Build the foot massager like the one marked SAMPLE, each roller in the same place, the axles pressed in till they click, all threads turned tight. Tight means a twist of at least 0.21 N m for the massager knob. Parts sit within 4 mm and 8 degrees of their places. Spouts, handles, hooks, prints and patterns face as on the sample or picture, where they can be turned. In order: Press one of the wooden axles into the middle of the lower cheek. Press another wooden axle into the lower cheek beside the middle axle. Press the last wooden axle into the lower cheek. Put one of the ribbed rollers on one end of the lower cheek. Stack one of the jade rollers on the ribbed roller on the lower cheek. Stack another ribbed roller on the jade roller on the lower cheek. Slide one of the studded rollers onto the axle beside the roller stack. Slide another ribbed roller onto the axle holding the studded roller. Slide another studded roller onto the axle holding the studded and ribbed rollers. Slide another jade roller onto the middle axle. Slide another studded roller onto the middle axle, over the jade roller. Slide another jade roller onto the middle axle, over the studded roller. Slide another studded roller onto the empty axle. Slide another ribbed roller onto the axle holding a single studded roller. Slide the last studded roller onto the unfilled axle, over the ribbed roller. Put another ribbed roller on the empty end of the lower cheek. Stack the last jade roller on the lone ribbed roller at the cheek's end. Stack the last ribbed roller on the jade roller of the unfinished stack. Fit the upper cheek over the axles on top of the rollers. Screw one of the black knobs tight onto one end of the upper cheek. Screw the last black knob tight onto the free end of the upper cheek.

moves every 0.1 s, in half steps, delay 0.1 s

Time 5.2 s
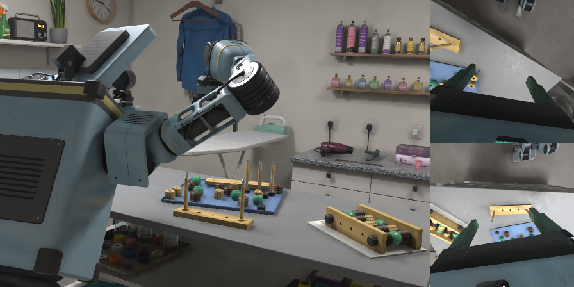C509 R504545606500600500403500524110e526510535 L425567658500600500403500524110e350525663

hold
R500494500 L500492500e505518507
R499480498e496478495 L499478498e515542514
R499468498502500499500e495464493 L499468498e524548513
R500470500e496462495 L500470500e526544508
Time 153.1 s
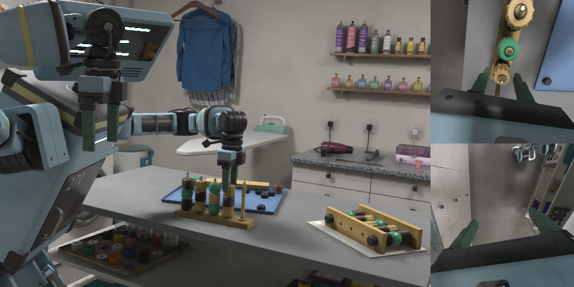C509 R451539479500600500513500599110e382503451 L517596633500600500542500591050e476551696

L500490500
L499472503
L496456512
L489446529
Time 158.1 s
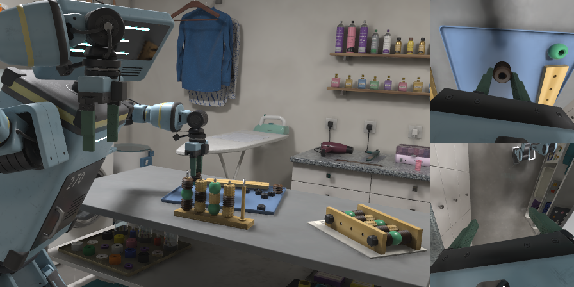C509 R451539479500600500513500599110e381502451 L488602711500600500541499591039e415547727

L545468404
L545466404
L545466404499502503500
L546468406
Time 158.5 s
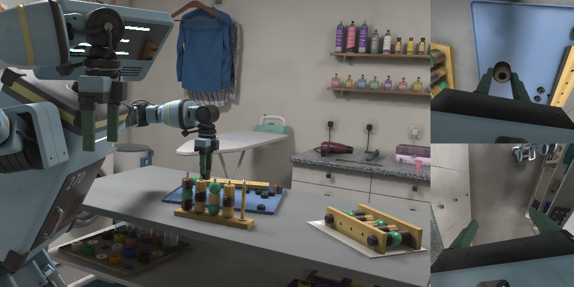C509 R451539479500600500513500599110e381502451 L497596693501600500541499591039e428548725

L546468406500500500500
L544466406e587492463
L543466405e588488455
L545464404e586488449
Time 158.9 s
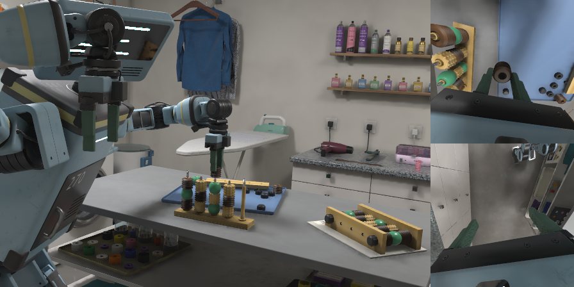C509 R451539479499600500513500599110e382502451 L507589673500600500542500591039e448549718

L546466406e583482441
L546468406
L544468406
L544468406
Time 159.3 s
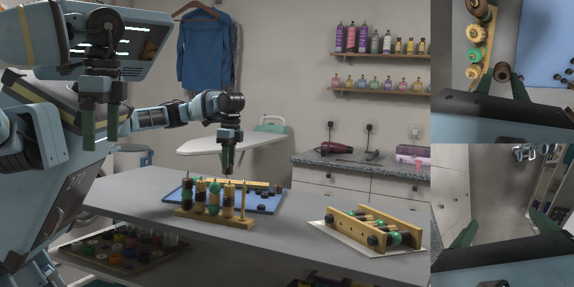C509 R451539479500600500513500599110e382502451 L518580649500600500542500591039e470544702

L542470409
L539474417e548464430
L530486434e533466444
L521496457e522484460
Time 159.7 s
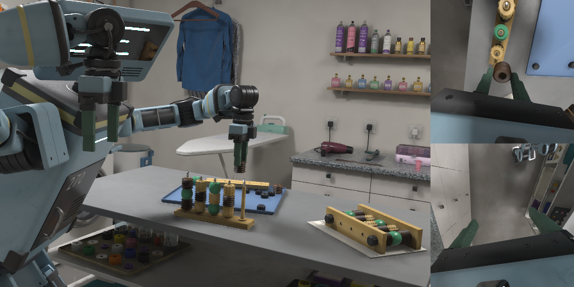C509 R451539479499600500513500599110e382503451 L527574631500600501542500591039e481538687

L510508480
L503516497
L501516502
L500514500
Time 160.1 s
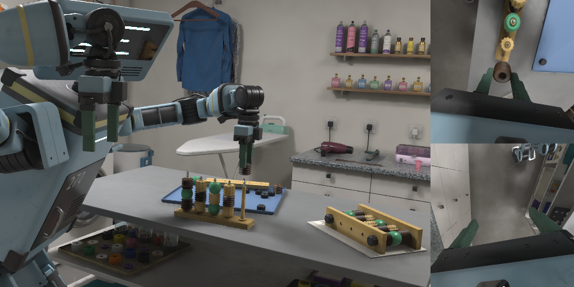C509 R451539479499600500513500599110e381502451 L529576627500600500542500591039e482539685

L500510500
hold
hold
L500500500
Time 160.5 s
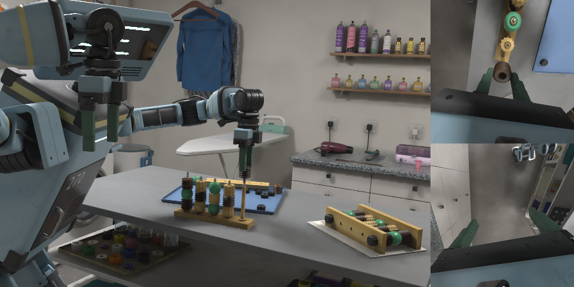C509 R451539479500600500513500599110e381502451 L529578627500600500542500591039e482540685

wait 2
L501514502
L499526503
L499534503
L500536500
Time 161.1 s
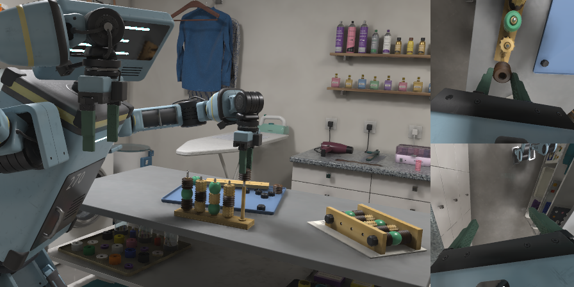C509 R451539479500600500513500599110e381502451 L529581627500600500542500591039e482541686

L500540500
L500544500
L500554500
L500562500e501520502
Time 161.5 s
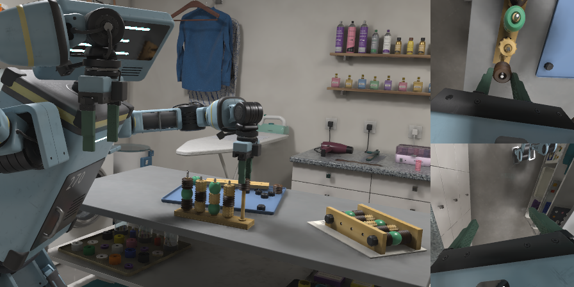C509 R451539479500600500513500599110e381502451 L529589627500600500542500591039e482545687

L500564500
L500556500
L500542500
L500526500
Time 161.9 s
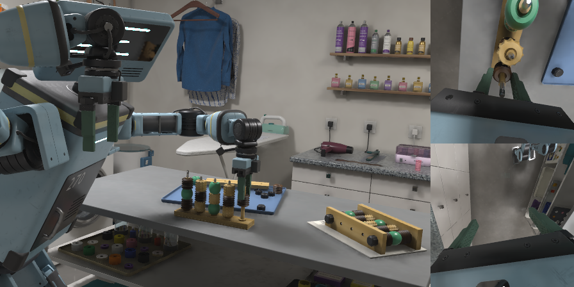C509 R451539479500600500513500599110e382503451 L529602627500600500542500591039e482550687

L500512500
L500504500
hold
hold
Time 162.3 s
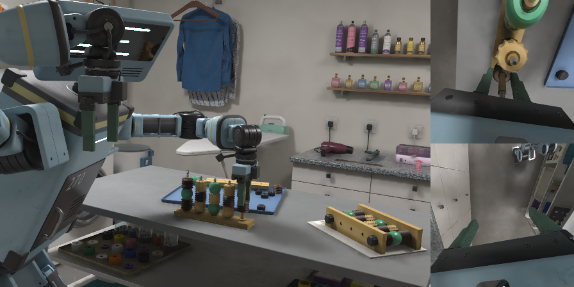C509 R451539479500600500513500599110e381503451 L529606627500600500542500591039e482552688

L500500500500500500512
hold
hold
hold
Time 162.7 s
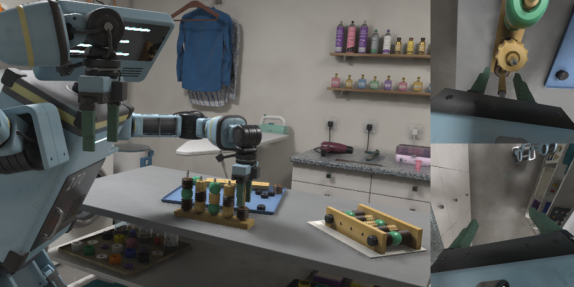C509 R451539479500600500513500599110e382503451 L529606627500600500542500591051e482552688

L500496500
L500480500
L500460500
L501432502
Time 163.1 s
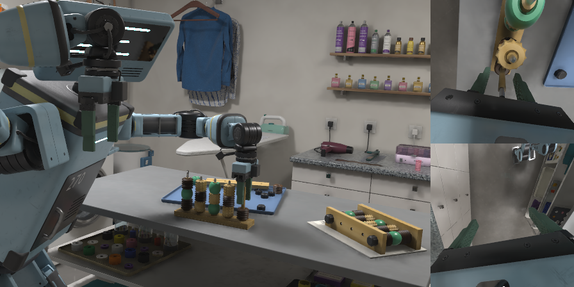C509 R451539479500600500513500599110e382503451 L529603627500600500542500591051e482552688

L499412504e498458501
L494412515e494456506
L489428529
L483458548
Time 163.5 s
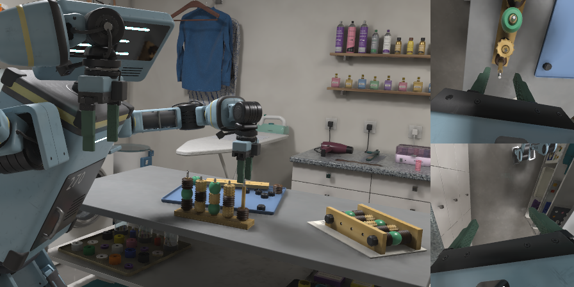C509 R451539479500600500513500599110e381502451 L528584631500600500542500591051e480543689

L477488567
L471508586
L466516597
L465518601
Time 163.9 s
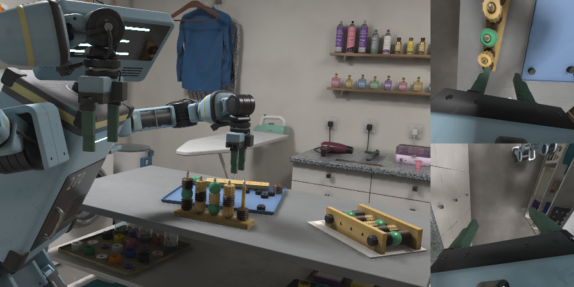C509 R451539479500600500513500599110e382503451 L523584645500600500542500591051e473543698

L466520603
L466522603e422506561
L464522604
L463520602
